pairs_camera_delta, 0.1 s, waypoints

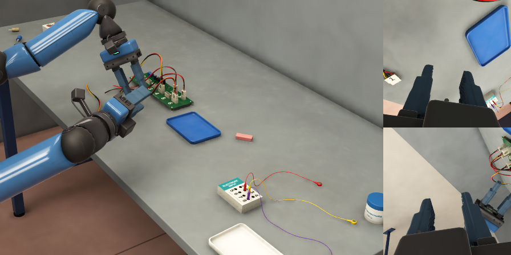R -120 -66 1404, 53 -46 72, -39 62 68, 38. L -154 -108 1639, 37 90 24, 91 -29 -30, 38. Camera 859, 4 -86 -51

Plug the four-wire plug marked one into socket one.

R: position x=+0 y=+0 z=+1 rotation rx=-0.1 ry=-0.2 rz=+0.1 | L: position x=-33 y=+29 z=-22 rotation rx=-18.7 ry=-11.4 rz=+1.3
